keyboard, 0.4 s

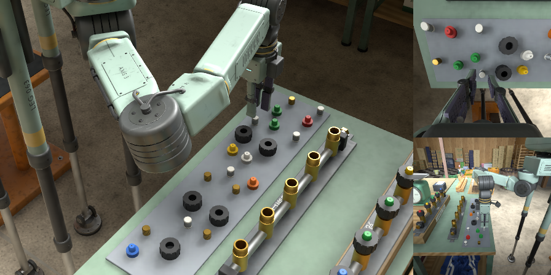R 103 856 998, -1 100 0, -58 0 -81, 24. Camera 916, 0 69 72, 100 0 0

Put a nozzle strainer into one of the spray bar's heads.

> f4
